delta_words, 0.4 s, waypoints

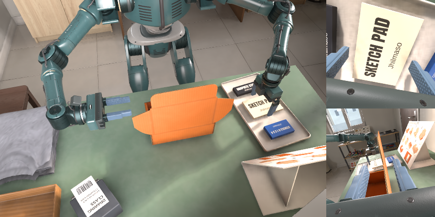R -143 616 503, 98 0 17, 17 0 -98, 44. L 372 843 685, 0 100 1, 34 1 -94, 110. Base. Camera 1617, -4 78 62, 100 5 0

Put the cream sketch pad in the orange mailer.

R right 0 tipaway 0 L down 14 tipaway 0 B500500500
